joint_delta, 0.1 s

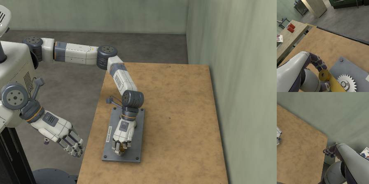R joints 104 69 -62 120 -94 99 -132, 455 -297 358, 0 0 -100, 100 0 0, 96, tips 15 -12 123, 21 106 124, 4 106 125, -13 107 122, -28 104 102. L joints 79 19 -85 76 107 -63 -50, 553 -36 67, 0 1 -100, 16 99 1, 32, tips 15 -24 124, 24 -70 125, 6 -70 125, -10 -43 56, -22 -42 50. Torso joints 694. Camera 840 -865 1105, -19 74 -64, 97 23 -1

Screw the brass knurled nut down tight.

R499500500501499499500500 L540545427612371639830501t500501500i500500500m500500500r500502506l500502505
